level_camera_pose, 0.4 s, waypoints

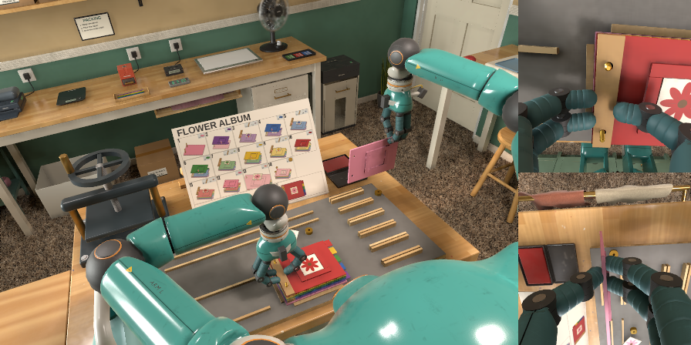R 318 561 892, 0 100 1, 34 1 -94, 0, tips 0 -8 145, 12 7 146, -12 7 146. L -18 708 556, 3 100 2, 93 -4 36, 14, tips 0 16 129, 12 -15 130, -12 -15 130. Base. Camera 1638, -6 59 81, 100 10 0
R580640473500600501534501406000t500500500i500500500m500500500 L495677389503600502593496536014t500500500i500500500m500500500 B500500500

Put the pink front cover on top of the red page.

R579640473t500521487i500483491m500481490 L495677389503600502593496536011t500498499i500502500m500501499
